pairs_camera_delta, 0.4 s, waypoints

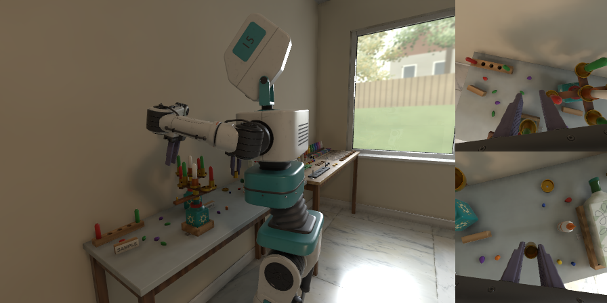R 46 127 1402, -4 95 30, 88 -11 46, 26. L -278 50 1155, -24 94 26, 32 -17 93, 36. Base. Camera 528, -4 -99 -16

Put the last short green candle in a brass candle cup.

R: position x=-28 y=-16 z=-148 rotation rx=-0.8 ry=-8.0 rz=-1.8 grip=-26 | L: position x=-101 y=+100 z=-11 rotation rx=+0.2 ry=-0.1 rz=+0.3 | base forward=+0 left=+0 turn_left=+0.0
